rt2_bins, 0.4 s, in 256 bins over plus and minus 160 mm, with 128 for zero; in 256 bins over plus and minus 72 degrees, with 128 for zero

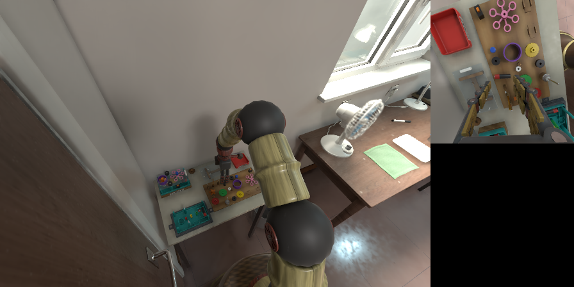R 612 34 77, -1 0 -100, -100 2 1, 57. Camera 59 178 976, 66 -12 -74, -17 -99 0

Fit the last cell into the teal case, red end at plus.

0 128 128 125 128 128 128 146
